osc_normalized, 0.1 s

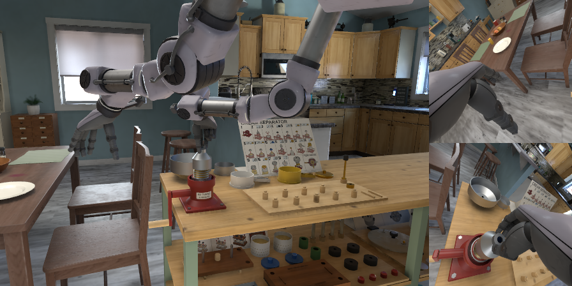R 500 -357 1015, -1 2 -100, 25 -97 -2, 23, tips 15 28 124, 22 66 125, 5 67 125, -12 43 56, -28 39 51. L 641 -27 1046, 0 0 -100, -100 0 0, 96, tips 15 12 123, 26 -105 124, 5 -106 125, -16 -106 122, -40 -102 103. Base. Camera -34 564 1241, 45 -87 -19, -89 -46 0

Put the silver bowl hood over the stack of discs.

[-0.001, 0.000, -0.056, 0.000, 0.000, 0.000, 0.82, 0.000, 0.000, 0.000, 0.000, 0.000, 0.000, 0.000, 0.000, 0.000, 0.000, 0.000, 0.000, 0.000, 0.000, 0.000, 0.000, 0.000, 0.000, 0.000, 0.000, 0.000, -1.00, 0.000, 0.000, 0.000, 0.000, 0.000, 0.000, 0.000, 0.000, 0.000, 0.000, 0.000, 0.000, 0.000, 0.000, 0.000, 0.000, 0.000, 0.000]
